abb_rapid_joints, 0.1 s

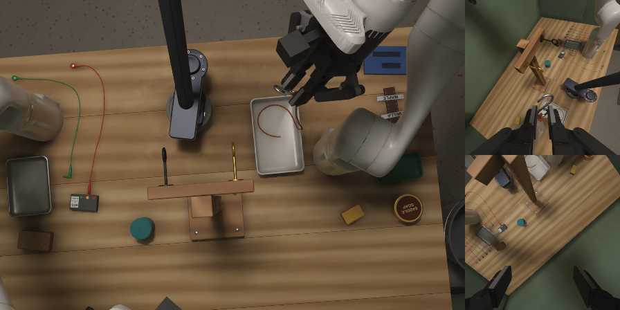R joints 52 26 9 39 -5 114 101, 376 25 484, 0 1 -100, 55 84 1, 85. L joints 22 -57 -17 100 -16 100 11, 26 191 477, 44 -35 -82, -78 -61 -16, 15. Camera 178 128 1112, -8 -2 -100, -12 99 -1
T_ROB_R: MoveAbsJ [51.6,26.2,8.9,39.5,-4.9,114.1,101.0], vmax, fine, tool0;
T_ROB_R: g_MoveTo 85.3;
T_ROB_L: MoveAbsJ [21.8,-56.7,-17.4,99.7,-15.8,99.8,11.2], vmax, fine, tool0;
T_ROB_L: g_MoveTo 15.4;

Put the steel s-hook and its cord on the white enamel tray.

T_ROB_R: MoveAbsJ [51.6,26.2,8.9,39.4,-4.9,114.2,101.0], vmax, fine, tool0;
T_ROB_L: MoveAbsJ [19.3,-60.1,-19.6,107.0,-16.7,97.1,9.9], vmax, fine, tool0;
T_ROB_L: g_MoveTo 0.0;
